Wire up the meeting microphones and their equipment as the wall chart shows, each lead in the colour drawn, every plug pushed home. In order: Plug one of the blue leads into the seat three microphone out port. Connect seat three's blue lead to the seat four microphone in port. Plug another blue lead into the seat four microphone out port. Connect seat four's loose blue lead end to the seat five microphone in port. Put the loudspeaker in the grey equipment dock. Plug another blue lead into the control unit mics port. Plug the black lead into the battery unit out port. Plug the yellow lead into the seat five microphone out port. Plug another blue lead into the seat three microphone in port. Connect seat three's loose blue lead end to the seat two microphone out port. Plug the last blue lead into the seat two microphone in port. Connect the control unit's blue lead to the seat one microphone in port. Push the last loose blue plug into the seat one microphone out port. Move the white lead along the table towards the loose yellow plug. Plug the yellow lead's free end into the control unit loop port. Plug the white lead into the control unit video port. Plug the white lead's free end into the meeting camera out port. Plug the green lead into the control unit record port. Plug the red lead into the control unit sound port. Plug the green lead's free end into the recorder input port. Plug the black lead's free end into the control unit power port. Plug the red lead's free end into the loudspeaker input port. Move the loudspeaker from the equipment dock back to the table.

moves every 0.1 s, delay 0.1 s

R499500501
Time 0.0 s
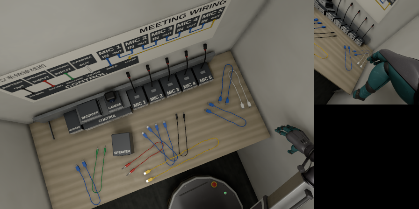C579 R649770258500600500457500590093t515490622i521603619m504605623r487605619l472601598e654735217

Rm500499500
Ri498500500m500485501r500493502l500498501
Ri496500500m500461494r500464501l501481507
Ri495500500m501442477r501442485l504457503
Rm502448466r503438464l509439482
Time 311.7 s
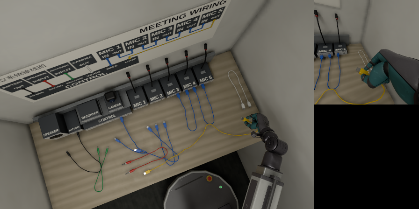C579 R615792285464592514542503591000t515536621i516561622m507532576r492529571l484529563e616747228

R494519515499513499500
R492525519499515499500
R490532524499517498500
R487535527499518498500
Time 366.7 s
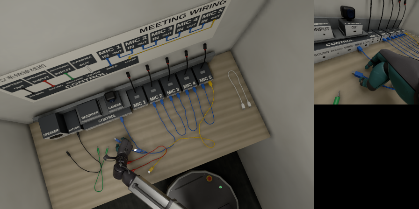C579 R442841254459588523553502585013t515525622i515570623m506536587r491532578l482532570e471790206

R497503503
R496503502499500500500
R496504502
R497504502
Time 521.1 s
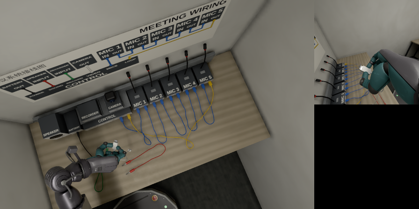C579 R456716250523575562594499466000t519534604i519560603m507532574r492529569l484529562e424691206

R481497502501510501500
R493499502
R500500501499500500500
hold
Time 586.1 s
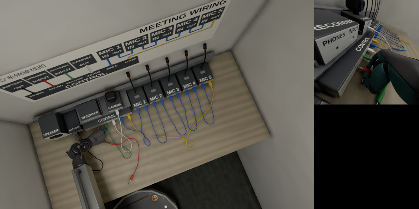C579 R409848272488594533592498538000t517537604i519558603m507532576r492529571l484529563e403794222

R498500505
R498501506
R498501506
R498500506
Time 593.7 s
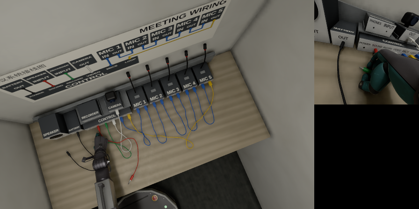C579 R405852254466594502505499600009t517528604i518568605m506536587r491531578l482532570e432796204

Ri499500500
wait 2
Rt500503500i500497500
Rt500505500i500496500
hold
Ri501496500
Ri501496500
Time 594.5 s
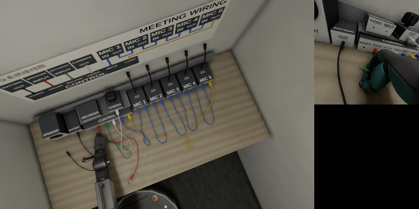C579 R405852254466594502505499600003t518532603i518564604m506536587r491531578l482532570e432796204

Rt500501501i501496500
Rt500502500i500496499
Rt500503501i500495499
R500502501t499504501i500495499
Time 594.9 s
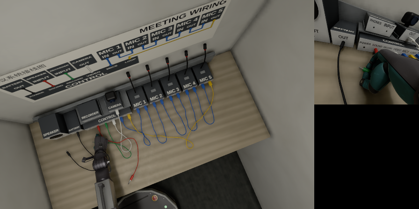C579 R405852254466594502505499600000t518534604i519560604m506536587r491531578l482532570e432796204

Rt499500500i500499500
Rt501508496i502492495m500499498r500499497l501500499
Rt502516490i504485489m500498496r500499496l501499496
Rt502521487i504481485m500498496l502499496
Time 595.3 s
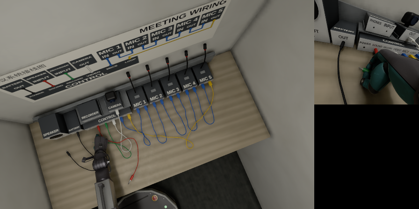C579 R405852254466594502505499600000t518536603i520557603m506536586r491531577l482532569e432796204

Rt502521487m500498496r500499496l502499496
Rt502521486m500498496r500499496l502500496
Ri504483487m500499496r500499496l501499496
Rt502522485m500499496r500499496l501499496
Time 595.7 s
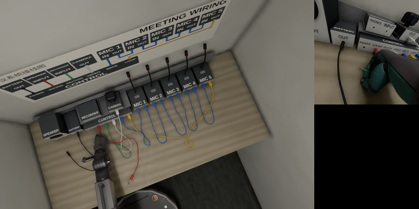C579 R405852254466594502505499600000t518536604i520555602m506533581r492530574l483531565e432796204

Rm500499496r500499496l500499496
Ri504482486m500499496r500499496
Rm500499496r500499496
Rm500499496r500499496l501501499
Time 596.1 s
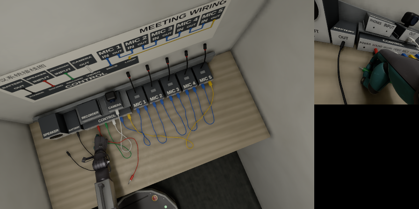C579 R405852254466594502505499600000t518537604i520555603m506532576r492528569l483530559e432796204

Rl502500505
hold
Rr500500498
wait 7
R501493501500502500500
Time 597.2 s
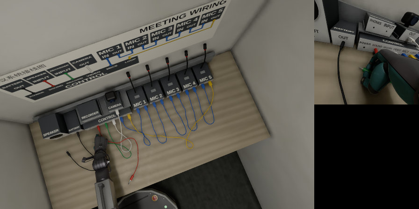C579 R405852254466594502505499600000t518537604i520555603m507531573r492528569l484529561e432796204

R501484502500505500500
R502479503499511500500
R503478505499516500500
R505479506500519500500
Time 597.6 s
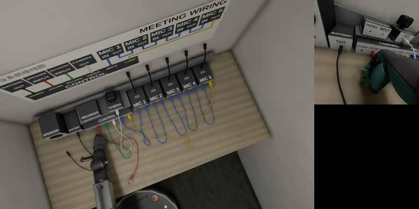C579 R405845255466594505516500599000t518537605i520556603m507531573r492528569l484529561e430789203

R505480507501519500500
R505481508500519500500
R506481510500519500500
R507482511500519500500
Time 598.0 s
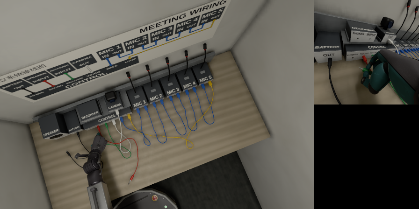C579 R408837258469594514542500591000t518537605i520556603m507531573r492528569l484529561e424782203

R508483512500519499500
R509486513500519499500
R510490515500519500500
R511494517500519500500
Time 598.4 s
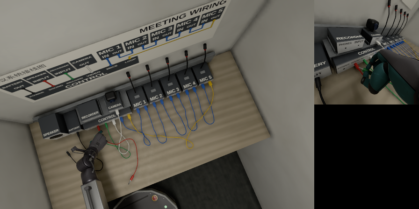C579 R411831263474594521562500578000t518537605i520556603m507531573r492528569l484529561e420778207

R511498519500519500500
R509500520500518499500
R506501521500519499500
R501501521500518500500
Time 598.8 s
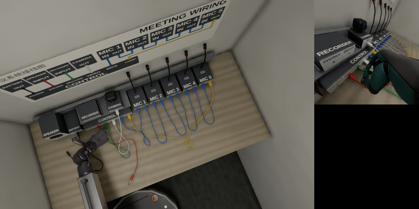C579 R416829271481594528583500556000t518537605i520556603m507531573r492528569l484529561e414777219

R497502521500517500500
R495502518500511500500
R495502514
R498501508
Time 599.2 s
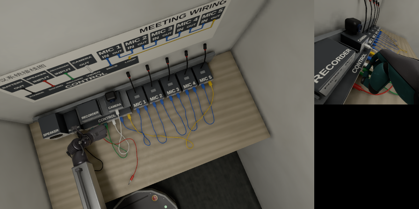C579 R415830279487594531592500539000t518537605i520556603m507531573r492528569l484529561e408778227

hold
hold
hold
hold
R500500501
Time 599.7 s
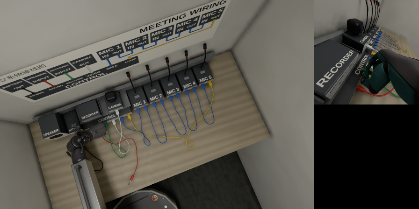C579 R414830280487594531592500539000t518537605i520556603m507531573r492528569l484529561e408778229

R499500503499500499500
R498500504
R498500505499500500500
R499500505499501500500
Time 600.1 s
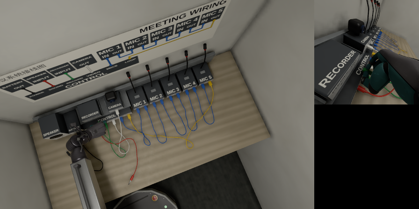C579 R413830281488594531592499539000t518537605i520556603m507531573r492528569l484529561e407778230

R499500505
R498500505499500500500
R499499505499500500500
R499499505
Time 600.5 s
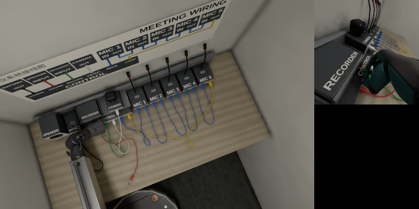C579 R413830284488595529592500538000t518537605i520556603m507531573r492528569l484529561e406778233

R499500504
R499500503
R499500503
R499500504
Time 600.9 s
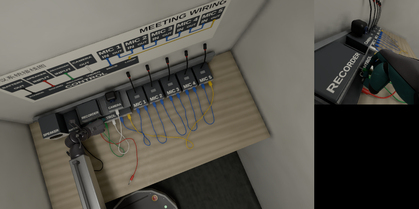C579 R412830285488595529592500538000t518537605i520556603m507531573r492528569l484529561e405778235

R499500504
R500500503
R499500503
R499500504
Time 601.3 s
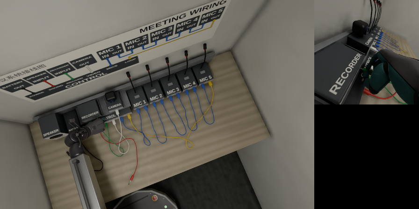C579 R412830286488595529592500538000t517537605i520556603m507531573r492528569l484529561e405778236

R498500505
R498501506
R498501506
R498501506
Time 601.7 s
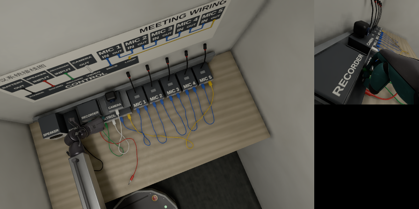C579 R411830287488595529592500538000t517537605i520556603m507531573r492528569l484529561e404778237

R498501507
R498501508
R497501508
R498501507
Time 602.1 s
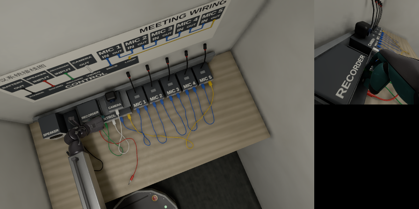C579 R411830289488595529592500538000t516537605i520556603m507531573r492528569l484529561e404778238

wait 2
R499501504t504517489i503486490r500500498l500500502
R500501503t501506497i501495497r500500499l500500501
Rt500499500i500501500r500500499l501500500
R500501502r499500500l501500500
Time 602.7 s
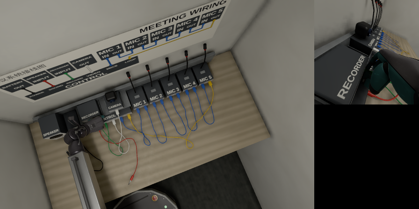C579 R411830289488595530592500538000t515537605i519556603m507531573r493528569l484529561e403778239

Rt501499499i500501500r499500500
R500501500t501499500r500500499
R501495498t500496500i499503501r500500499
R502488496t500492501i498508502m500501503r500501502l500500502
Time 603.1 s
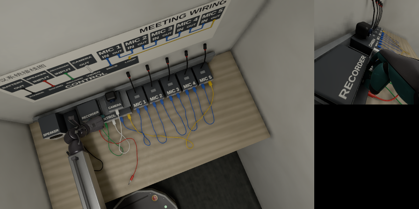C579 R411830289488595529592500538000t516535605i519558603m507531573r492528569l484529561e404778239

R503482495t501491499i498511502m500502507r499502505l499502506
R503482494t502495499i499507501m500501505
R502488496t502499499m500503509r499502505
Rl499502505
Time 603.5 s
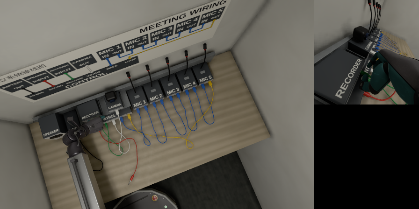C579 R411824287488595529592500538008t516527604i518567605m507533578r492530574l483530565e404773237

Rm500503506r500501503
Rm500501503
R499500499m500501503l500501502
R492500491
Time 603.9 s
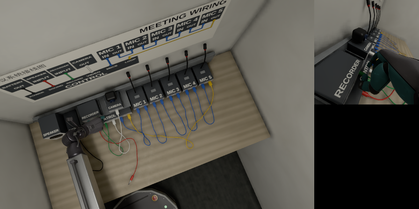C579 R411823286488595529592500538009t518528604i518567605m507535585r491531578l482532569e404772236

R484500481
R477500472500497500500
R472499466500495500500
R469499462500494500500
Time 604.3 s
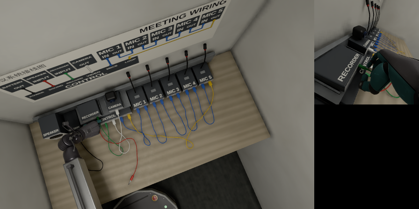C579 R406823279488595529592500540009t518528604i518567605m507536587r492531578l482532570e400772229

R466499460501494501500
R466499460501493501500
R466499460500493500500
R466502460499493500500
